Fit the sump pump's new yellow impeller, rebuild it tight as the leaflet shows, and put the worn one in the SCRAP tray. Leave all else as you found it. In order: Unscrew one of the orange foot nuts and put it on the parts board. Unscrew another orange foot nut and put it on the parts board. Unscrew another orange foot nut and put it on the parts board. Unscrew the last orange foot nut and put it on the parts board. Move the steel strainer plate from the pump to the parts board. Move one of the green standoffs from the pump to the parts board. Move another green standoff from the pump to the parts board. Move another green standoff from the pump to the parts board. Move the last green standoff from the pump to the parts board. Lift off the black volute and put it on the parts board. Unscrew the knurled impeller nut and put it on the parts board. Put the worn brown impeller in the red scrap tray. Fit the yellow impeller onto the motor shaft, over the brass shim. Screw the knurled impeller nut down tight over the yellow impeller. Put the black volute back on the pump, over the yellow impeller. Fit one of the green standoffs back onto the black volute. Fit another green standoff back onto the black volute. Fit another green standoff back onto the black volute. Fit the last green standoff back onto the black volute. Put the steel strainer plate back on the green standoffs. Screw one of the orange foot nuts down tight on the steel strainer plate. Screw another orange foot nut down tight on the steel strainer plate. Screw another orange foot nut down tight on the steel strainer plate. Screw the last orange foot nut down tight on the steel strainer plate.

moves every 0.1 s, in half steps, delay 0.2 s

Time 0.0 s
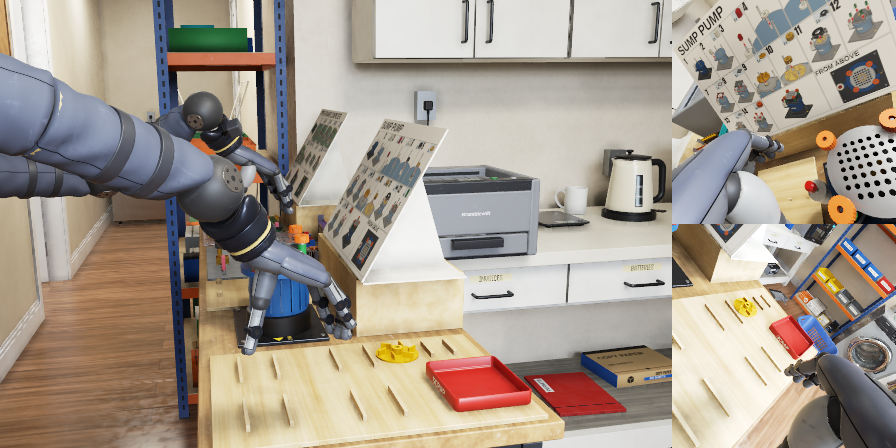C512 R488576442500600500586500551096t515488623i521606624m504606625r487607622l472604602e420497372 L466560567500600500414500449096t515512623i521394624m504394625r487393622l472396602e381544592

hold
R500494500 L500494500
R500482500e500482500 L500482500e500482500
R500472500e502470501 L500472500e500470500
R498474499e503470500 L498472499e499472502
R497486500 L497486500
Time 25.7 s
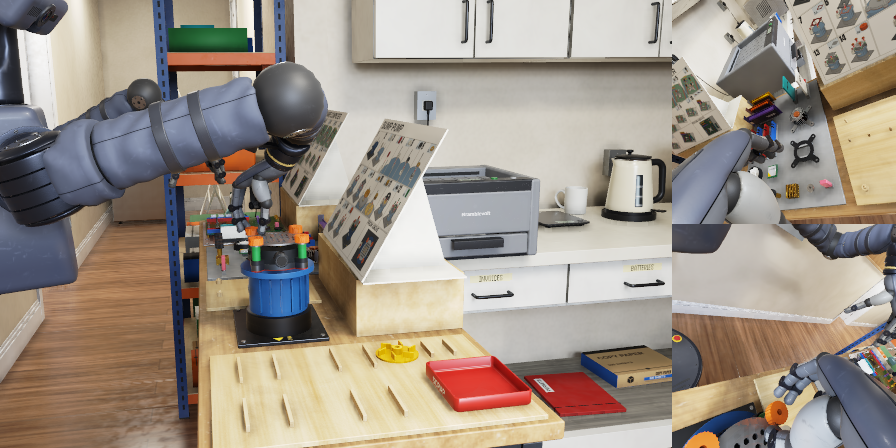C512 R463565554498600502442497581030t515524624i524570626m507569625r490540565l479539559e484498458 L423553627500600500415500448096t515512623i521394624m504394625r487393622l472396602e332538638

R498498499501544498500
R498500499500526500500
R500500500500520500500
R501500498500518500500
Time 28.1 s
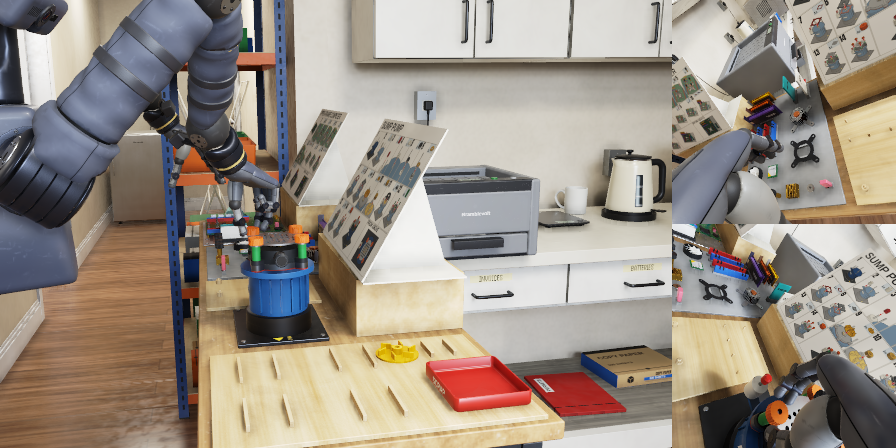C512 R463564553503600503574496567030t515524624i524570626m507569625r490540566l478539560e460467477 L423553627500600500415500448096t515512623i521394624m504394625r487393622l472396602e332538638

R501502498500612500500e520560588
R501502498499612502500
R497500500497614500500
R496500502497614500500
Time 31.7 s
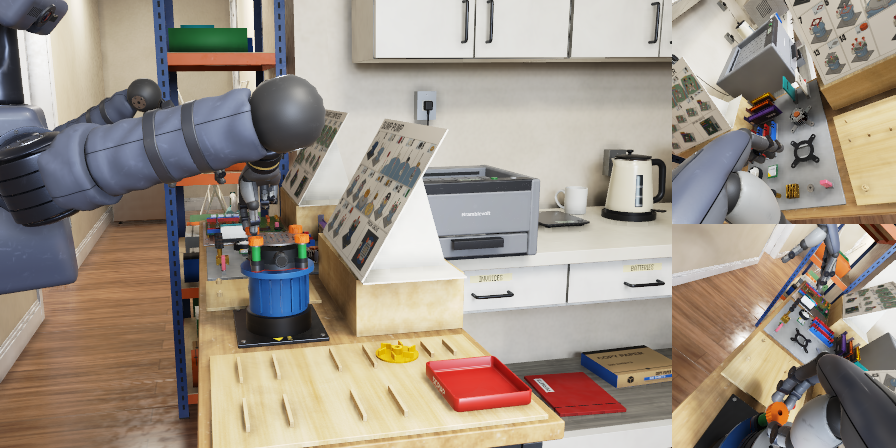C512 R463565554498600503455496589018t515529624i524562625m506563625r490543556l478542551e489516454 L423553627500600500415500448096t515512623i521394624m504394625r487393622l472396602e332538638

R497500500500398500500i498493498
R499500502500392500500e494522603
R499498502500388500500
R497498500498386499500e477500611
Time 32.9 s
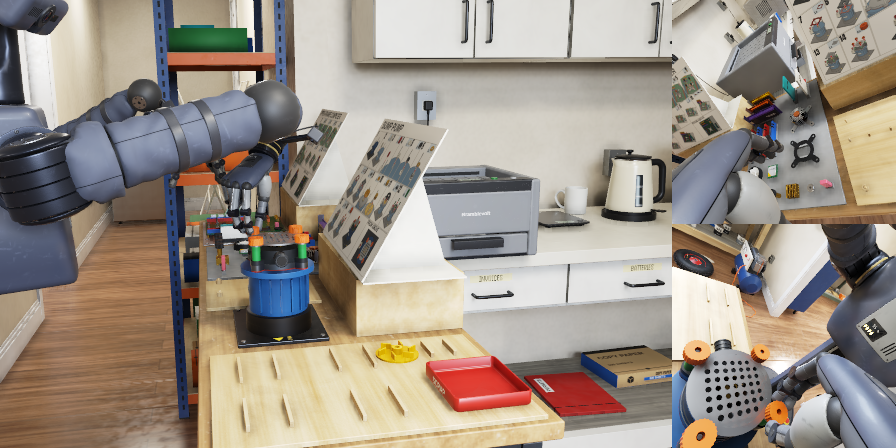C512 R463564554498600497480496402018t517529624i524563626m506562625r489543556l478542551e473504505 L423553627500600500415500448096t515512623i521394624m504394625r487393622l472396602e332538638

R500500500500490497500
hold
Rt497511497m500497499
R500498500500502497500t499505499i500496499m500499499
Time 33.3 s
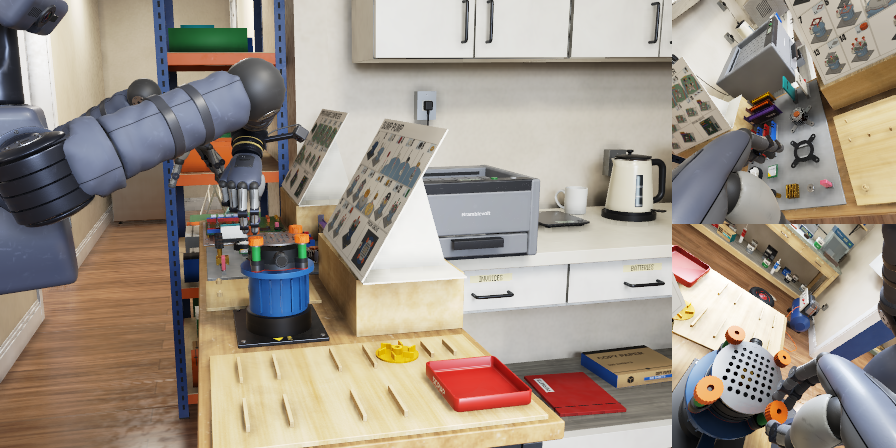C512 R463564554499600496496496400018t516529624i524563626m506562625r489543556l478542551e471502506 L423553627500600500415500448096t515512623i521394624m504394625r487393622l472396602e332538638

R500498500500504497500t500499500i500501500m500501500
R498500499500518497500t500498500i500502500m500501500
R501500498501538498500t500497500i499503500m500502500
R503500500501564498500t500497500i500503500m500504500e513506485
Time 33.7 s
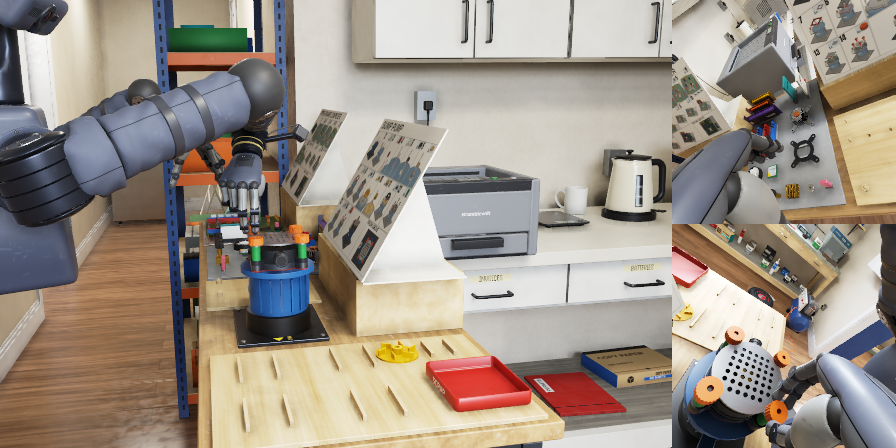C512 R462564554499600496493495400021t517528625i524564626m506563625r489543556l478542551e472502507 L423553627500600500415500448096t515512623i521394624m504394625r487393622l472396602e332538638

R504500498501592498500t500497500i500505500m500505500r500499502l500499502e520504473
R503500497500608500500t499498500i500503500m500504500r500499504e530502452
R503500497500612500500r501497505l501498505e544518433
R503500497500614500500r500499506l501499503e554536415
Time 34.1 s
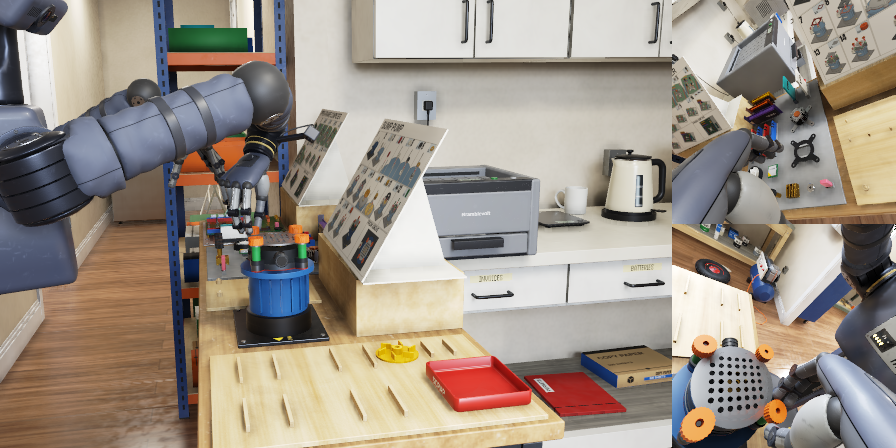C512 R462564554498600497441496419029t516525625i524569626m506568625r490542557l478541552e476503500 L423553627500600500415500448096t515512623i521394624m504394625r487393622l472396602e332538638

R503500497500614500500r500500504e553538398
R503500497500614500500r500501503l500500502e545536388
R500500497503612500500r500500502
R500500497503612500500r500500502
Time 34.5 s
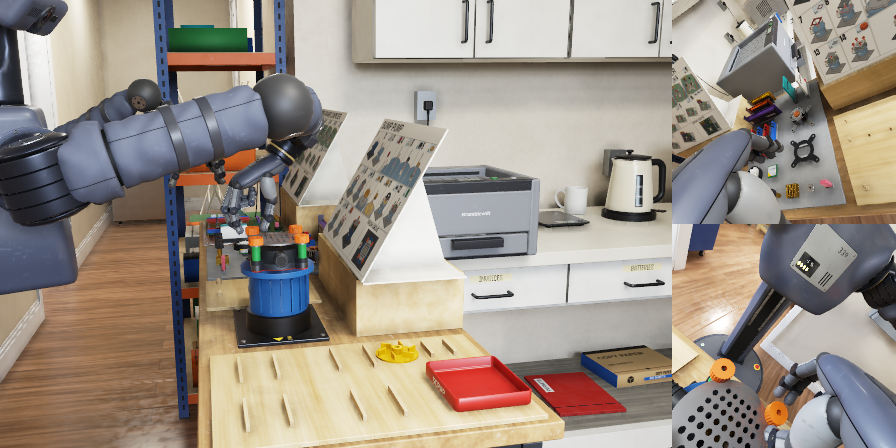C512 R463564554496600499400496492031t516524625i524570626m506569625r490541563l478540556e486511480 L423553627500600500415500448096t515512623i521394624m504394625r487393622l472396602e332538638

R498498499501614498500l500500502e500466398
R498498499501606498500r500500501e486444415
R498498499503596500500l501500501e474426441
R498498499503586500500
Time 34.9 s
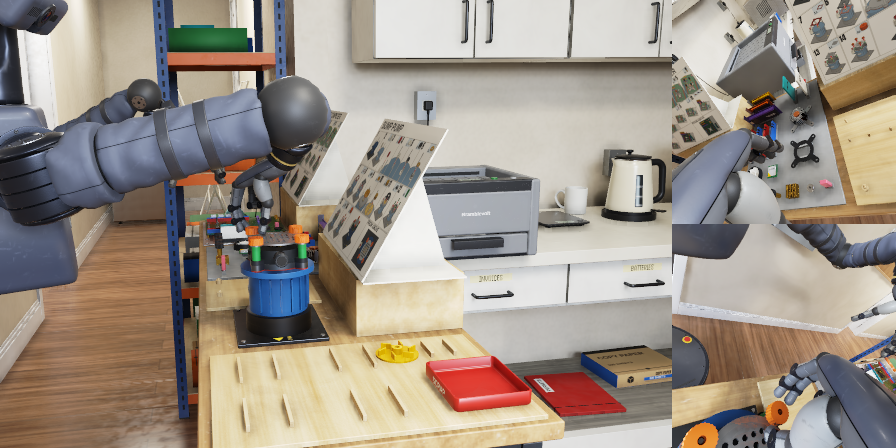C512 R463564554498600501428497570031t516524625i524570626m506569625r490541565l478540558e486504459 L423553627500600500415500448096t515512623i521394624m504394625r487393622l472396602e332538638

R498498499503562500500l501499501e459414489
R496500499501540498500
R497500500500534500500
R500500500500532500500
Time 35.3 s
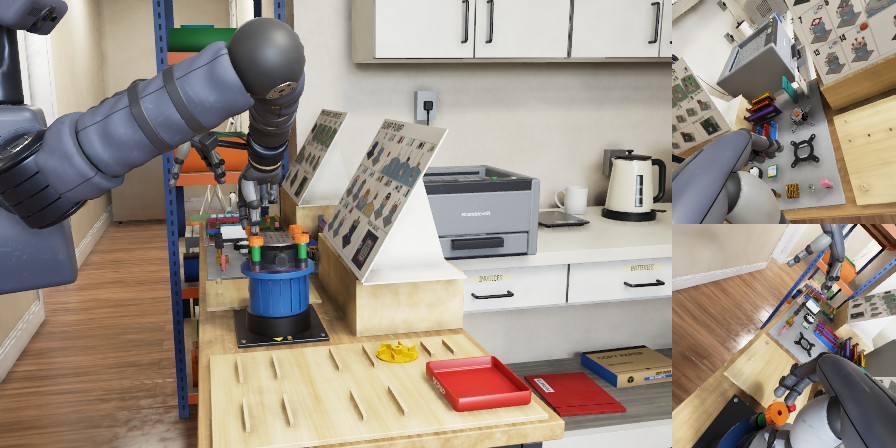C512 R463564554499600504476496597031t516524625i524570626m506569625r490541566l479539560e478487456 L423553627500600500415500448096t515512623i521394624m504394625r487393622l472396602e332538638

R500500500500530500500
R498500499500532500500
R500500500498532499500e417420555
R498498499498528499500e441450539
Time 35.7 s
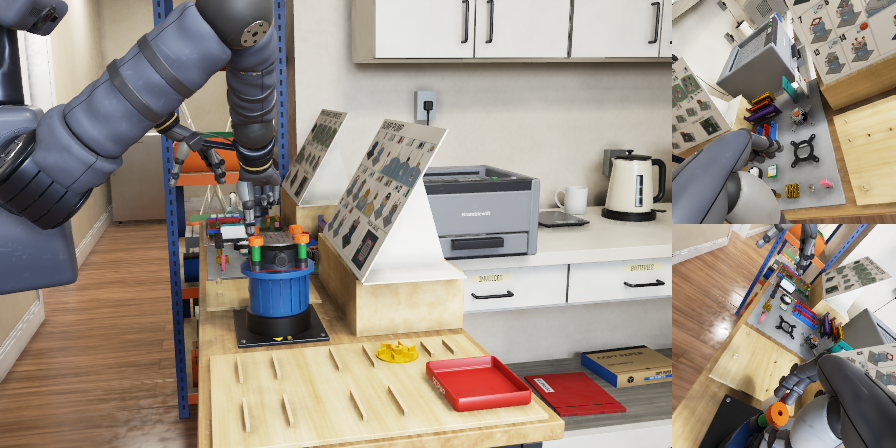C512 R463564554499600504500496600031t516524625i524570626m506569625r490541566l479539560e466470463 L423553627500600500415500448096t515512623i521394624m504394625r487393622l472396602e332538638

R498500499500526500500e476480516
R501502498500526500500
R503500500500524500500
R502498501500524500500
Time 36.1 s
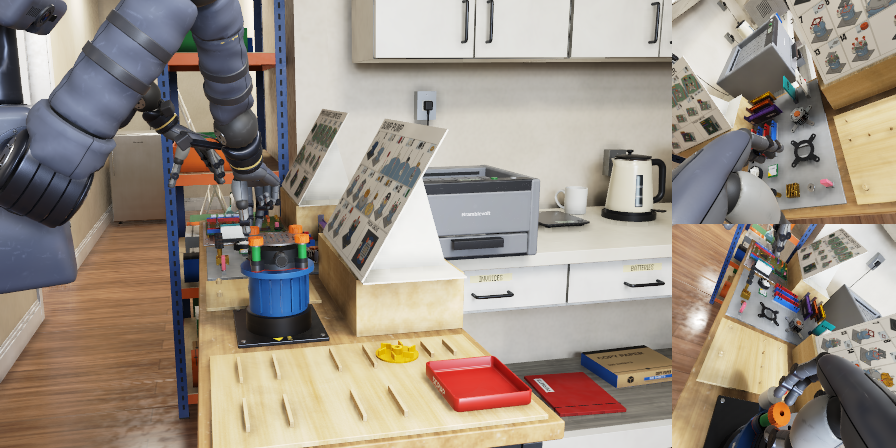C512 R462564553501600503521497598031t516524625i524570626m506569625r490541566l479539560e459465468 L423553627500600500415500448096t515512623i521394624m504394625r487393622l472396602e332538638

R499498502500524500500
R499500502500524500500
R500500500501524498500
R501500498501524498500
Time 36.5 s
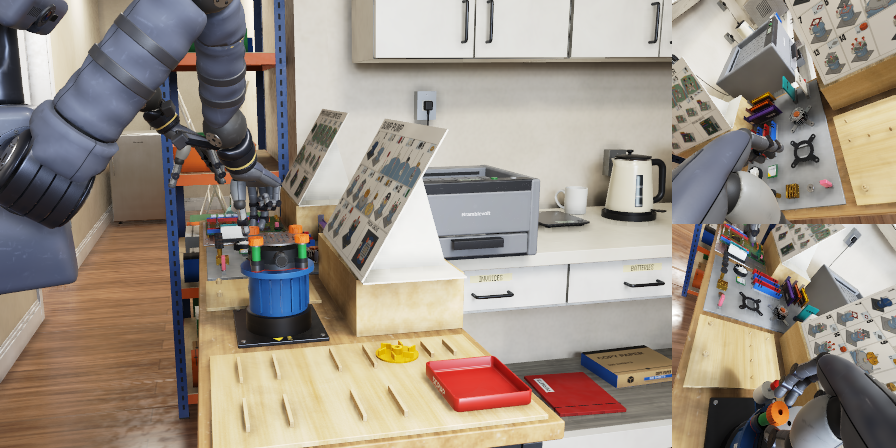C512 R463564554501600503539497592031t516524625i524570626m506569625r490541566l479539560e461467468 L423553627500600500415500448096t515512623i521394624m504394625r487393622l472396602e332538638

R498500499500546500500
R499500502499580502500
R497500503500602500500e496514576
R497500503500610500500e532554580
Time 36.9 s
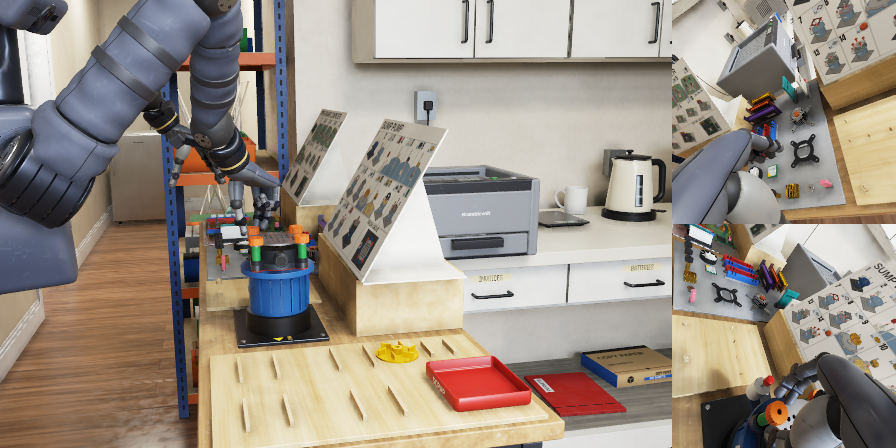C512 R463564553502600503565496576031t516524625i524570626m506569625r490541566l479539560e460466474 L423553627500600500415500448096t515512623i521394624m504394625r487393622l472396602e332538638

R500502500500612500500e537570584
R504502498497614500500
R500502500497614500500
R494500500497612500500
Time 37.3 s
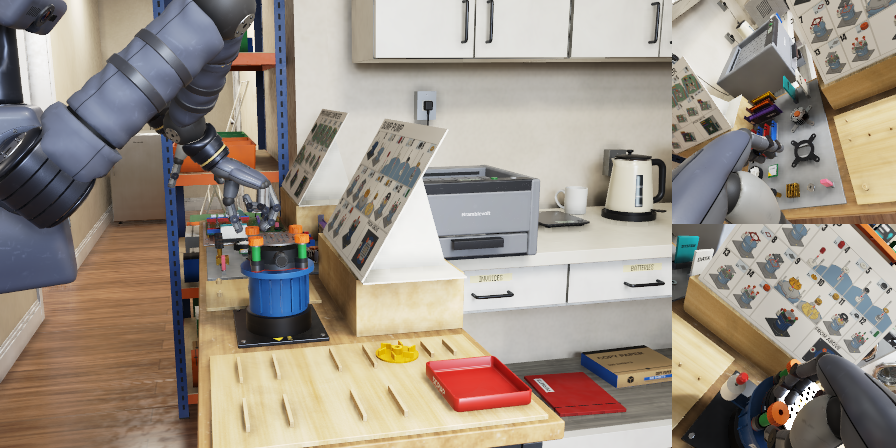C512 R463564554504600501600496503031t516524625i524570626m506569625r490541566l479539560e464477492 L423553627500600500415500448096t515512623i521394624m504394625r487393622l472396602e332538638

R496500502499612502500e508556559
R502500501500614500500e531578544
R504504498499588502500
R501502498499540502500
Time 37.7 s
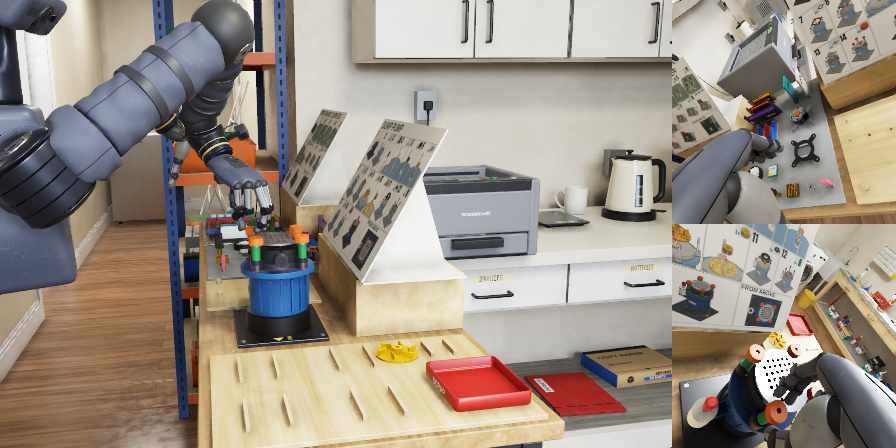C512 R462564554503600498567496426031t516524625i524570626m506569625r490541566l479539560e465488505 L423553627500600500415500448096t515512623i521394624m504394625r487393622l472396602e332538638

R497500500500510500500
hold
hold
R503502500500498500500t499506500i500493500m500495500
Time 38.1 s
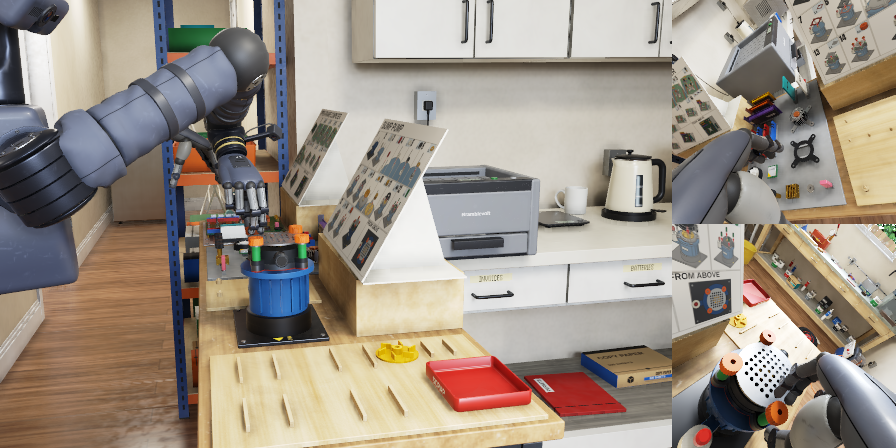C512 R462564554502600496543496410031t516524625i524570626m506569625r490541566l479539560e465491507 L423553627500600500415500448096t515512623i521394624m504394625r487393622l472396602e332538638

hold
R500500500500496500500t500506500i500493499m500495500e505506497
R498498499500490500500t500500499i500495499m500495500
R498500499500474500500t500501499i500497499m501500500
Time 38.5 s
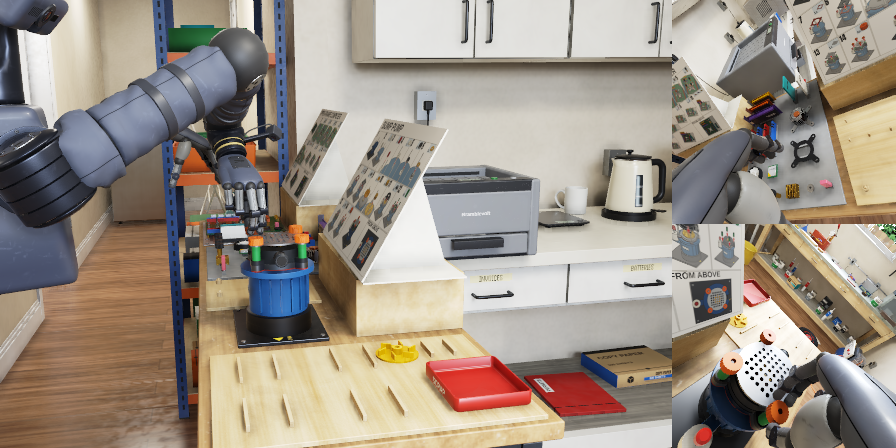C512 R463564554502600496544496410021t515528625i524564626m506565625r490541566l479539560e466491506 L423553627500600500415500448096t515512623i521394624m504394625r487393622l472396602e332538638

R500500500500454500500t500507498i499496499m500499499r500500499l500500499e510496485
R500498500502424501500t500512497i499494498m500497498r500500497l500500497
R500500500502400501500t501514497i499493498m500495498l501500497
R498498499500390500500m500495498r500500497
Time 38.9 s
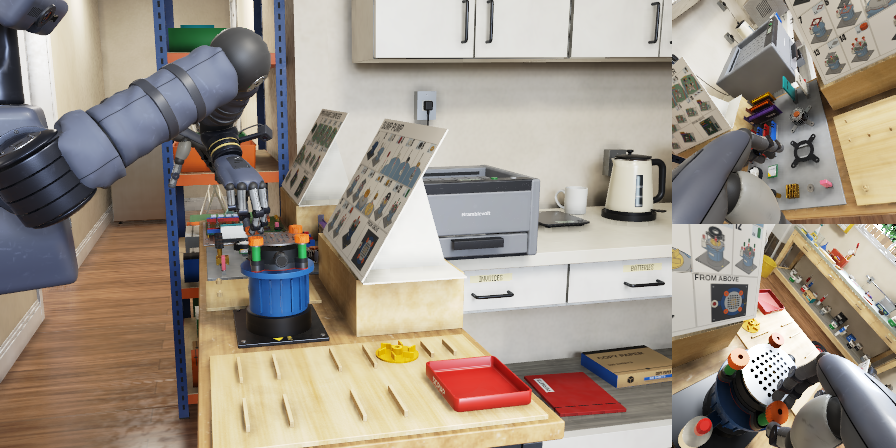C512 R463565554503600497566496425020t515529624i524563626m506564625r490541565l479539559e468490503 L423553627500600500415500448096t515512623i521394624m504394625r487393622l472396602e332538638

R498498499500388500500t501512497i499493498r500500497l501501497e528482427
R501500498500388500500
R501498498501388498500r500500497l500500498e540504397
R500498500501388498500r500500497l500500498
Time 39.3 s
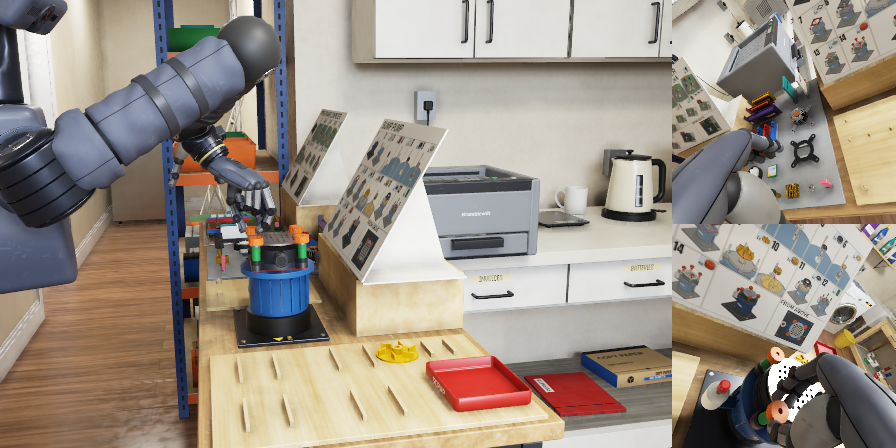C512 R463564554503600500600497500018t515530624i524563626m506564625r490540561l479540555e474487487 L423553627500600500415500448096t515512623i521394624m504394625r487393622l472396602e332538638

R500498500500390500500e539530386
R500498500502398501500
R500500500502406501500t502512497r500501498l500501498e520536412
R500498500500414500500
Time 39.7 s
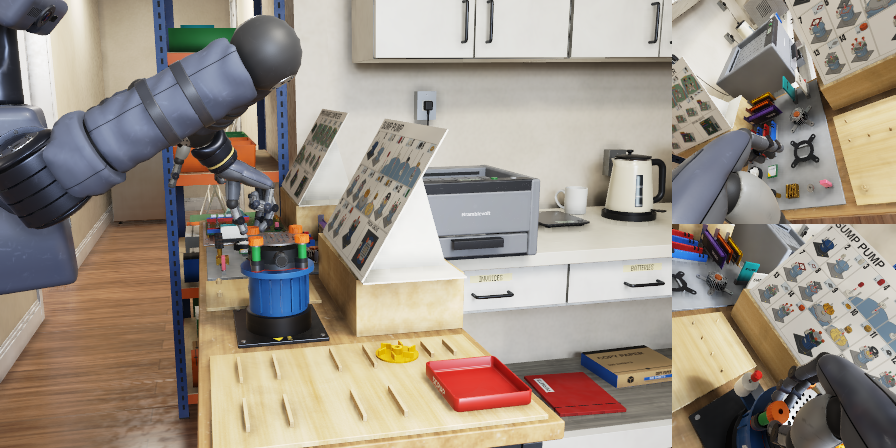C512 R463564553503600502567497574018t514530624i524563626m506564625r490540558l479540553e482493463 L423553627500600500415500448096t515512623i521394624m504394625r487393622l472396602e332538638

R499498502500424500500
R499498502502432501500r499501499l500501499
R499498502502434501500
R499498502503432500500t502508498i499495499m500497499r500502499e522572492
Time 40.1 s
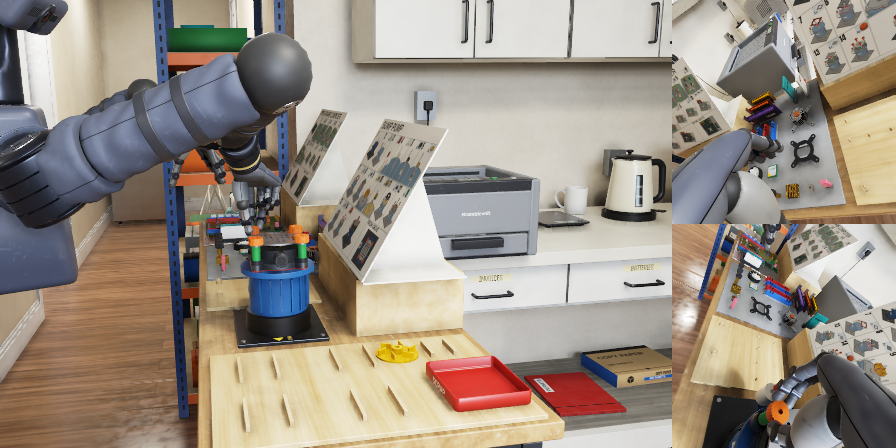C512 R463564553501600503512497599018t515530624i524563625m506564625r490541557l479541551e484499452 L423553627500600500415500448096t515512623i521394624m504394625r487393622l472396602e332538638

R499498502501430498500e528602508
R500500500500428500500t502512497m500497499e523604522
R500500500500418500500t501513496i499494498
R499500502500406500500m500496498
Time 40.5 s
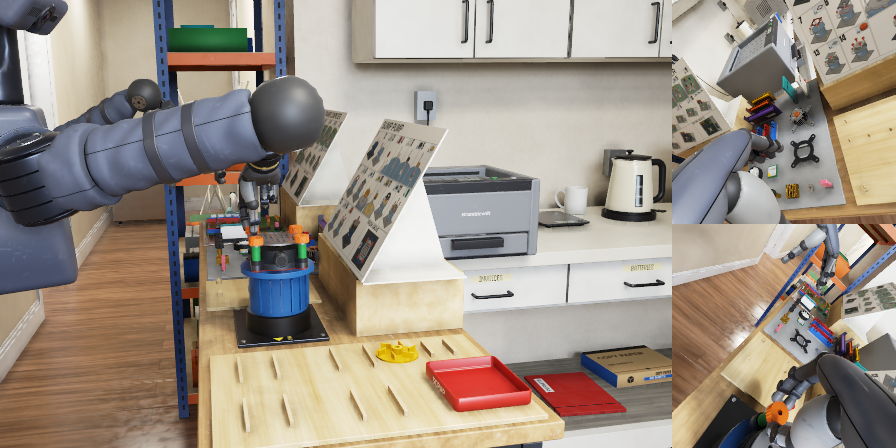C512 R463564554499600504461496592019t515529625i524563626m506563625r490543556l478542551e489518453 L423553627500600500415500448096t515512623i521394624m504394625r487393622l472396602e332538638

R497500500498398499500i498493498
R497500500498390499500
R499500502498386499500e485510611
R497498500498386499500
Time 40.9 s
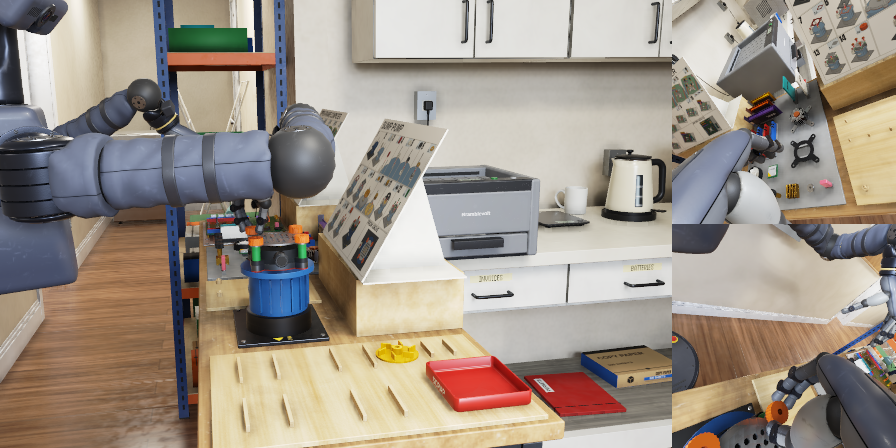C512 R463564554497600502410496544019t516530624i524563626m506563625r490543556l478542550e490527470 L423553627500600500415500448096t515512623i521394624m504394625r487393622l472396602e332538638

R497498500498386499500e468484612
R497500500497386497500e461448598
R497498500498386496500e454416585
R497498500498386496500e447406575
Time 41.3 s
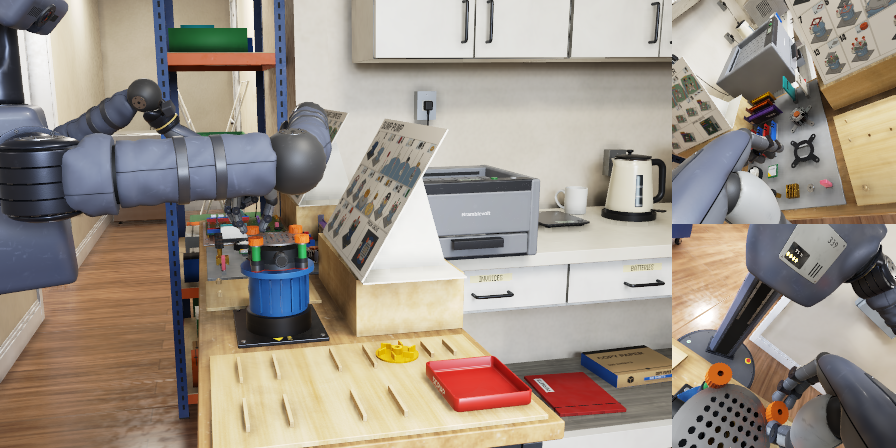C512 R463564554495600500408496461019t516529624i523563626m506563624r490543556l478542550e484523492 L423553627500600500415500448096t515512623i521394624m504394625r487393622l472396602e333538638

R497498500498386496500e440402562
R498498499498386496500e446418546
R498498499497414497500e465452526
R498498499497460497500t498512497m500497499
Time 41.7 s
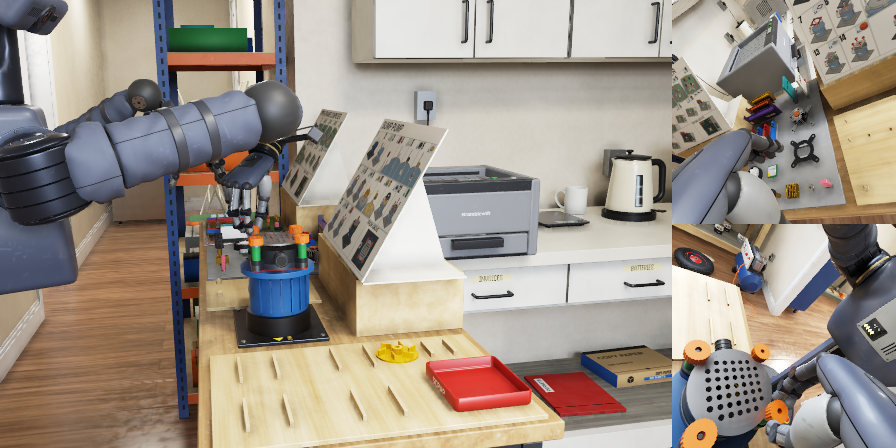C512 R463564554498600498469497405019t517530624i524563626m506563624r490543556l478542550e473503505 L423553627500600500415500448096t515512623i521394624m504394625r487393622l472396602e332538638

hold
hold
hold
R498498499500502497500t499505499i500496499m500498500
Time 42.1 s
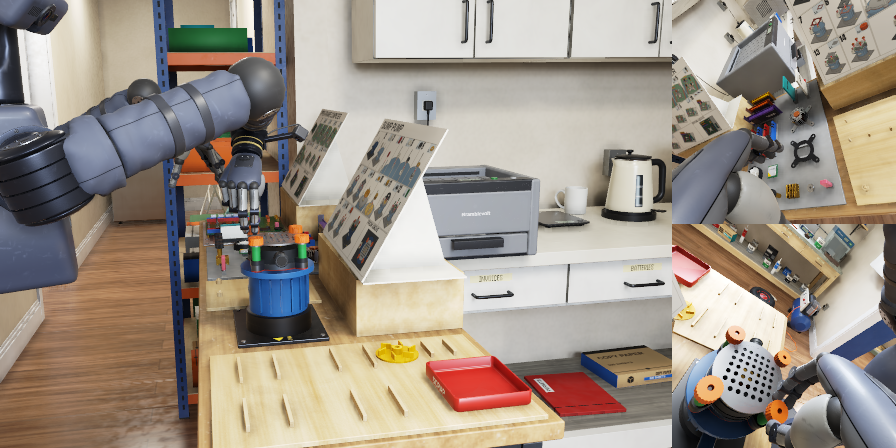C512 R463564554499600496496496400019t516530624i524563626m506563624r490543556l478542550e471501506 L423553627500600500415500448096t515512623i521394624m504394625r487393622l472396602e332538638

R498498499500508497500t500499500i500501500m500500499
R500498500498526499500t500498500i500502500m500501500
R501500498498548499500t500497500i499503500m500503500e506506492
R501500498500576497500t500497500i499503500m500504500
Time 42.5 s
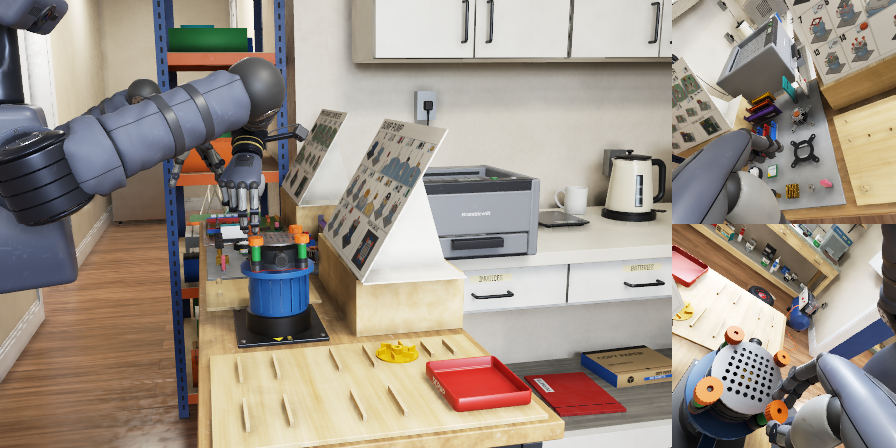C512 R462564554499600496491496400021t516528624i524565626m506564624r490543556l478542550e472502506 L423553627500600500415500448096t515512623i521394624m504394625r487393622l472396602e332538638

R503500497500600497500t500497500i500503500e525506464
R503500497500610500500i500504500m500502501r500499502l500499501
R504498498500612500500t499499500i500502500m500502501r500498506l500498505e549528424
R503500497500614500500i500501499r500499504l500499504e553534406
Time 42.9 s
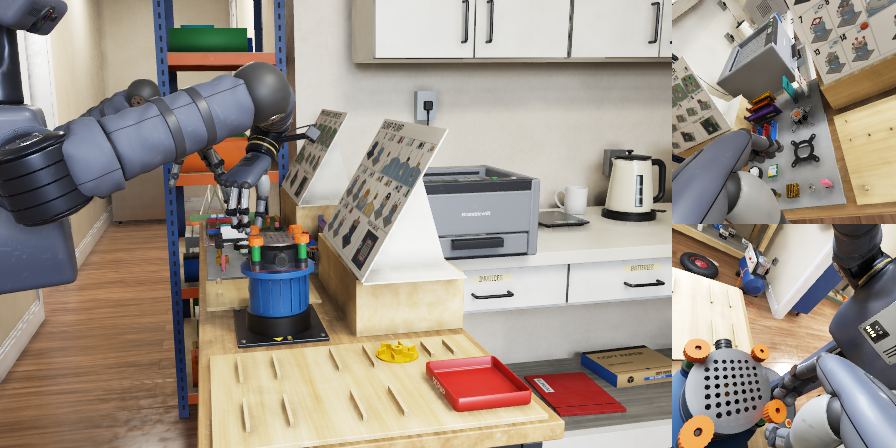C512 R462564554498600497434496425028t516525624i523569626m506568624r490543556l478542551e477504499 L423553627500600500415500448096t515512623i521394624m504394625r487393622l472396602e332538638

R501500496500614500500r500499503l501499506e549536392
R501498496500612500500r500498504e540534387
R501500498500612500500l501499504
R500500497503614500500i500499500r500499503l500500502e508476391
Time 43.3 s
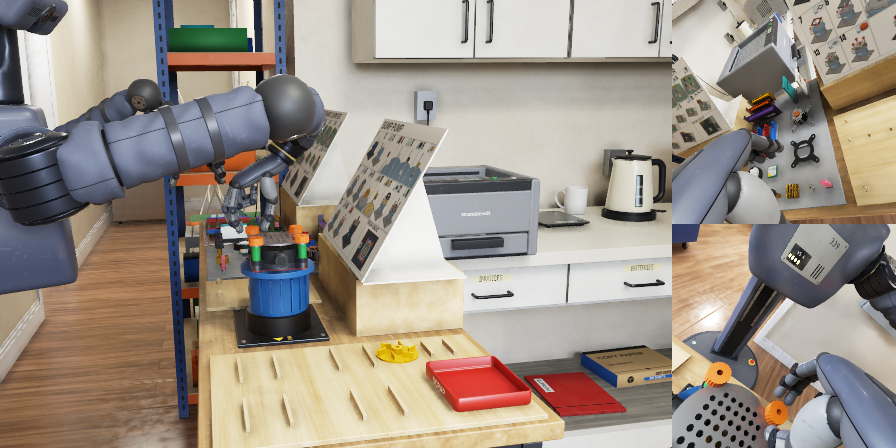C512 R463564554497600499400497500030t515524624i523570625m506569625r490541561l479539557e487511477 L423553627500600500415500448096t515512623i521394624m504394625r487393622l472396602e332538638

R500498497503612500500
R497498497503602500500r500501501e481438426
R498500499501592498500r500501501
R498500499501578498500
